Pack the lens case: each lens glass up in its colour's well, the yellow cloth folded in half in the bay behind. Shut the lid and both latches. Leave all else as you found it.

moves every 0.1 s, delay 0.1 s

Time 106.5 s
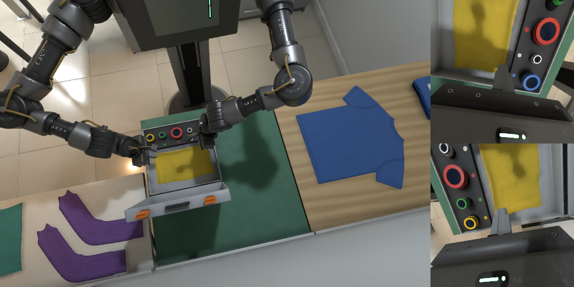C573 R433734304532595506519500402000e357646320 L481736322472596494480500598000e554642335

R484471447502502488500e488482505 L502458490499502509500
R484470444502503488500 L503456489499503511500
R484470443501504488500 L504456489498503513500
R487470444501504488500 L504457489498502513500
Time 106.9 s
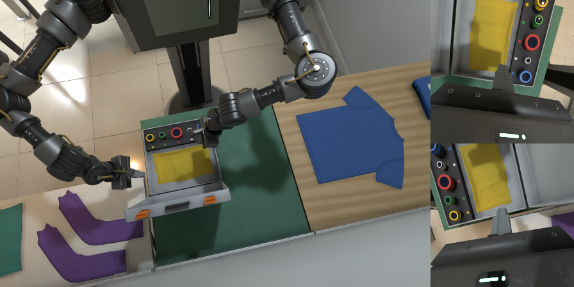C573 R426721281548587508514501401000e354639320 L482718318457590493484499599000e567633338

R489468444501504488500 L503456488498502512500
R493467444501505488500 L502457489499502512500
R499465443501505488500 L503456489499502512500
R505466446501504489500e549483474 L504457490499502512500
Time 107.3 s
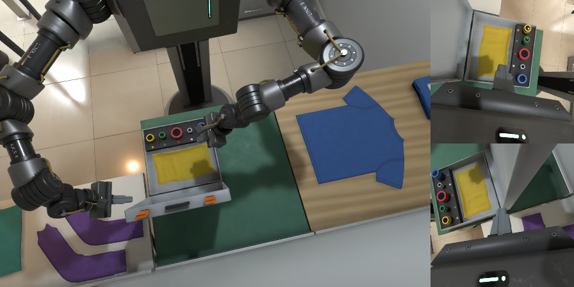C573 R423707257564577506508501400000e365635313 L483699313442581493486499599000e579628343

R511469452500503490500e555486476 L504455490499502512500e521487513
R514474460500502492500e556495481 L504456490499502513500e519489511
R515485474500502494500e542504488 L503461491499502512500
R515496486500501497500 L502466493499501510500
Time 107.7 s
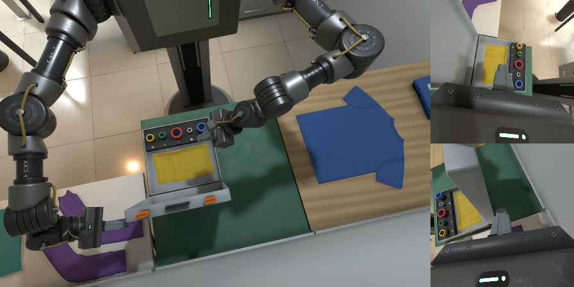C573 R429695240573568504505501400000e387632305 L485681309429570493489499599000e587623348

R519508496 L501472494499501508500
R523513502 L501478495500501506500
R521513504 L501486497500500504500
R515509503 L501491498500500503500
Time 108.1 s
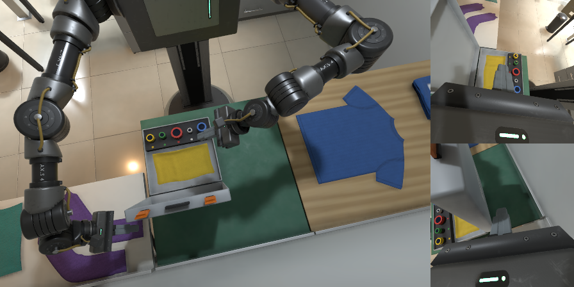C573 R437700240574567504505501400000e392635305 L485671307422563493490499600000e590622350

R508504502
hold
hold
hold
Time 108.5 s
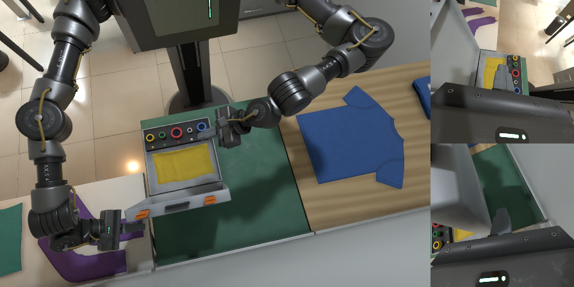C573 R439701240574567504505501400000e392635305 L485670307422562493490499600000e591622350

R500500500
hold
hold
R499498503
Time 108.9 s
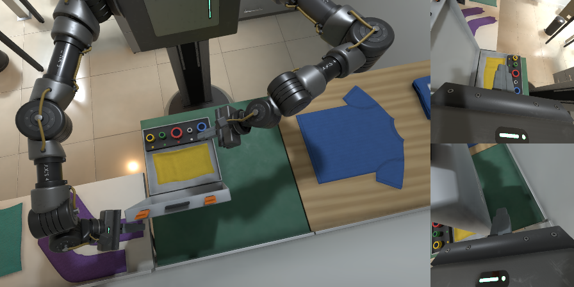C573 R439701240574567504505501400000e392635305 L486670307422562493490499600000e591622350

R499496507500500499500
R497494513
R496492519
R494489526
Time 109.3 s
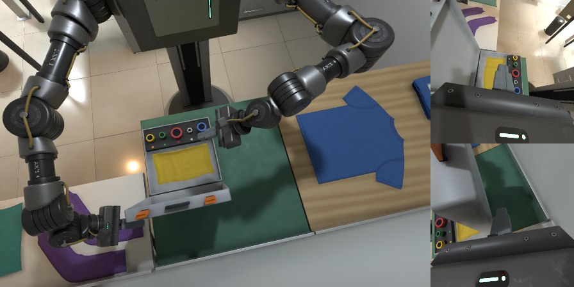C573 R438699245574567504505501400000e381634307 L486670306422562493490499600000e591622350

R493488532
R493488536e454509523
R493490538500500500500e457509524 L500499502
R492493538 L499501505
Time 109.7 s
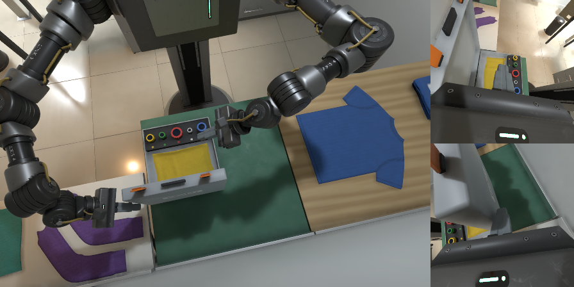C573 R435694259574567503504500400000e361637316 L485670307422562493490499600000e591622350

R493496538 L499503510
R493500537 L497507518
R494503537 L496511525
R493506537 L495517534
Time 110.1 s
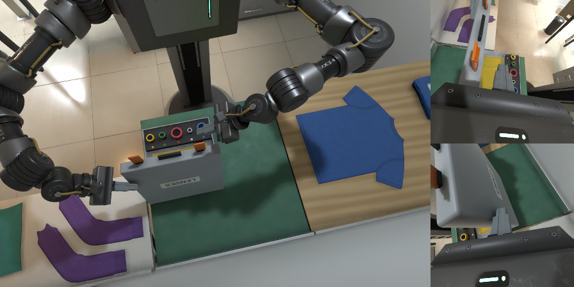C573 R432694275574567503504500400000e347639326 L484673314422562493490499600000e592625352

R493507536 L494521540
R493510535 L493527544
R494511533 L492531544e504523504
R495514533 L493535542e501526503
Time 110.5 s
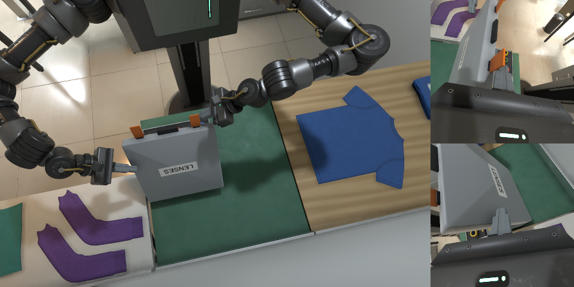C573 R429698290574567503504500400000e337641336 L481684332422562493490499600000e595634354

R496513534 L493536538
R497511539 L494540536
R498508544 L494542535
R499510551 L495543532
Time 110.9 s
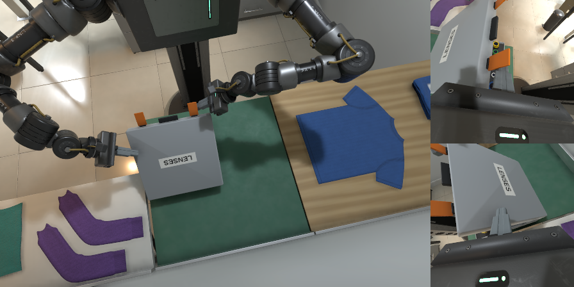C573 R427703307574567504504500400000e330642346 L478701347422562493490499600000e594649356

R499513557 L495546529
R500518560 L496547525e497544518
R500523559 L497547521e497541521
R500529555 L497547517e498538522
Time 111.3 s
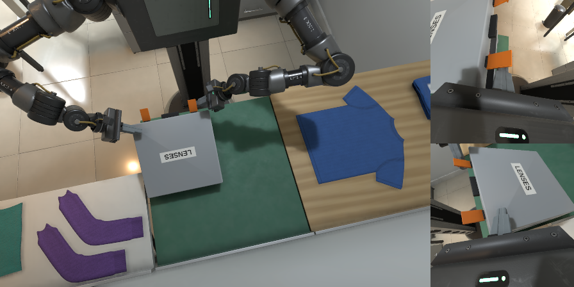C573 R427710332574567503504500400000e323642357 L476721359422562493490499600000e593669363

R500533548 L498544514e497534522
R500533537 L499539510e497527519
R499532529 L499535507e496522516
R499527519 L499527504e496516511
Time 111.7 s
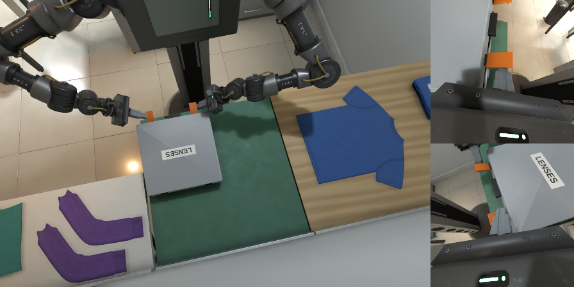C573 R427724349574567504504501400000e322647361 L475739363422562493490499600000e591681372

R500522512 L499521503e497512508
R500516507 L500515502
R499512504 L500510501
R499508503 L500507501
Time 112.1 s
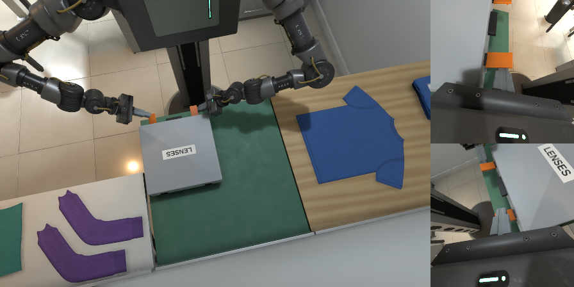C573 R426732352574567504505501400000e323651361 L475746364422562493490499600000e590685374

R500507502 L500506501
R500506501 L500506501
R500505501 L500506501
R500503501 L500506500
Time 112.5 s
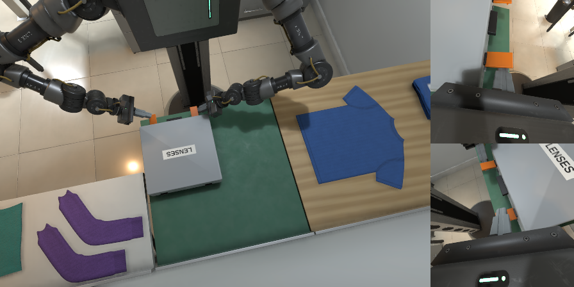C573 R426734353574567504505501400000e324652361 L475749364422562493490499600000e589687375

L500505500
L500503500
hold
hold
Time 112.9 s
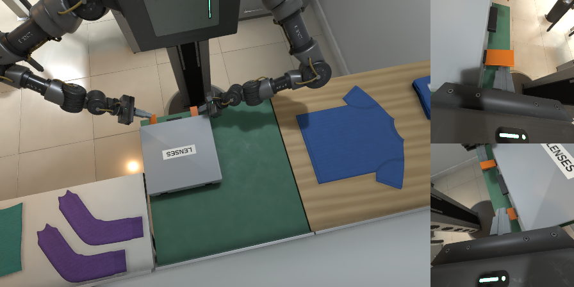C573 R426735353574567504505501400000e324652361 L475750364422562493490499600000e589687376

R501502504500500501500 L506497501
R503505508500501502500 L512493501
R504511510500501502500 L518486502500499499500
R504516509499501502500 L519478503500497496500
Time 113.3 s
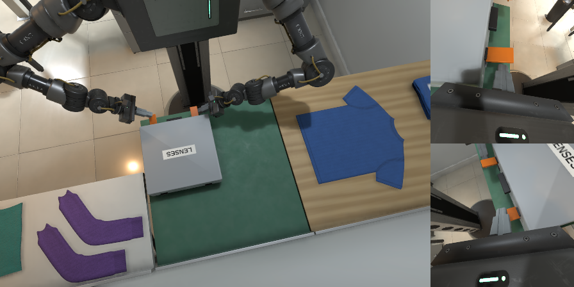C573 R427737356573569503504501400000e325655361 L479747365422562493490499599000e593684377

R502520506 L510471503501493492500
R500520501e506511495 L497470502502489488500
R500519496 L482479502503486486500
R501516491 L472490501504486485500e435485436
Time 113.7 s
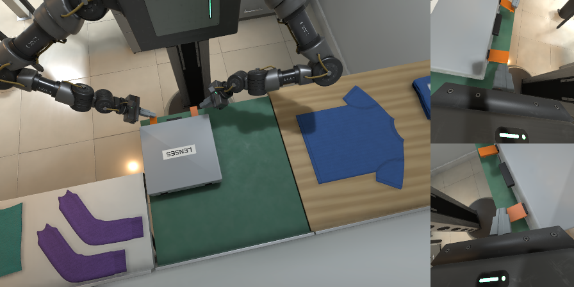C573 R428745357572569502503500400000e327660359 L479736366434574484475499597000e589679367

R501513488 L473501498503489488500e431484443
R502510486 L480510496502492492500e447491466
R503506487 L489519500501496496500e474507492
R504503489 L497522503
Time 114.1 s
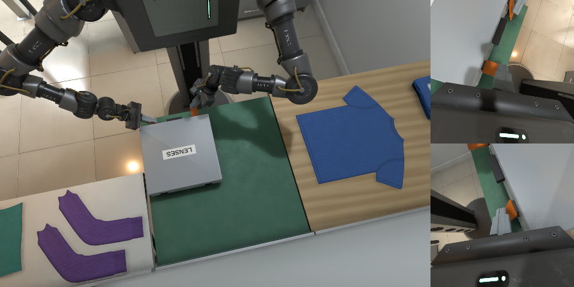C573 R429750351572569503503500400000e330663357 L470740365446582479463499593000e569677352

R503501493 L501522500
R501499496 L502520495500500500500
R499496500500501500500 L502517489
R494491505 L503513484
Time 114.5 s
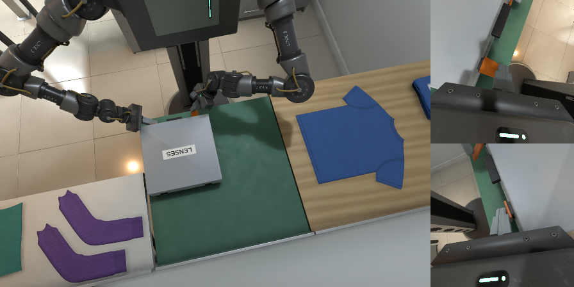C573 R429750351572569502503500400000e330663357 L471748364447582479463499593000e571683358

R484480502 L503508484
R473469497500501500540 L503504487
R466465485500501500540 L502501493
R463467474500502500540
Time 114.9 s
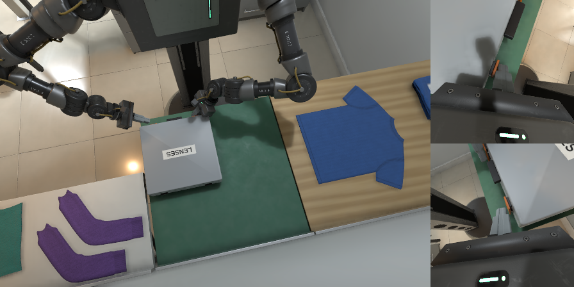C573 R418738348572570501501500400004e323649362 L471751359446582480464499593000e573682358

R463470465500502500540 L502497501
R463473461501502500540 L505492506
R465477461501502500540 L516480508500499500500
R469480464500503500540 L528469507500499500540
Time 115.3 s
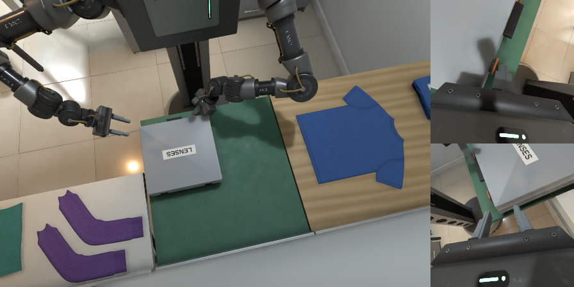C573 R403727332572570499498501400062e318637368 L474747361446582479463499593000e575680358

R477486473499502500540 L539465499500498500540
R485492483500501500533 L546467490500498500540e542457503
R494497491 L550471483501498500540
L551474480501498500540
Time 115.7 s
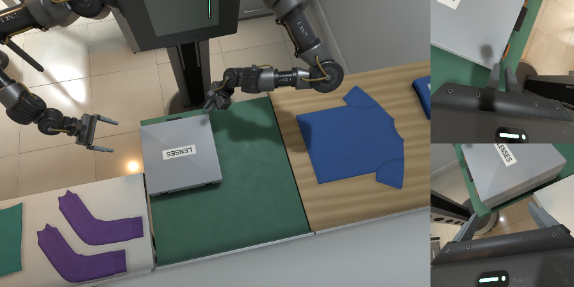C573 R395723324572570498496501400109e318635369 L493732358447582478460499592027e593664360

L549477479500497500540
R500499501 L544481480500498500540
L533487484500499500540
L521493489500499500539
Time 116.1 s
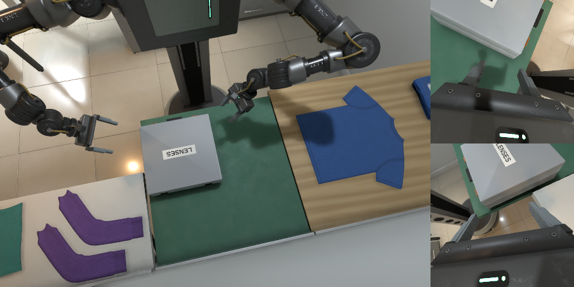C573 R396722324572570497496500400109e318635369 L512724350447582476458499591085e609650372

L509497494
L503499497
hold
hold
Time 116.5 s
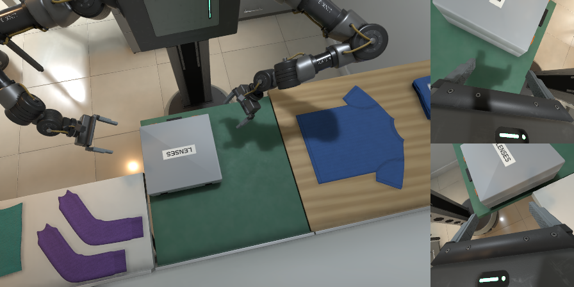C573 R395723324572570498496500400109e318635369 L514724349448582476457499590110e611649374

hold
hold
hold
hold
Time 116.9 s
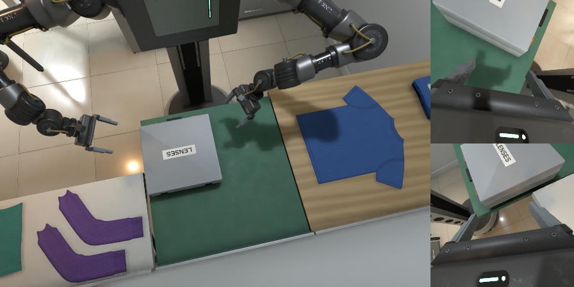C573 R396722324572570497496500400109e318635369 L514724349448582476457499590110e611649374

hold
hold
hold
hold
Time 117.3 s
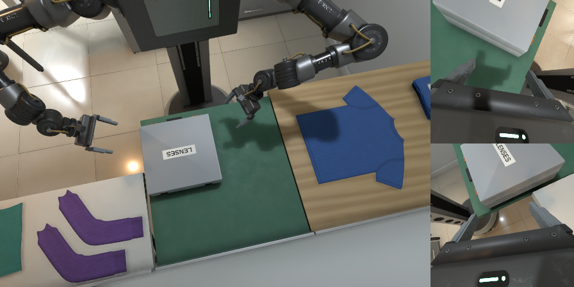C573 R396722324572570497496500400109e318635369 L514724349448582476457499590110e611649374

done
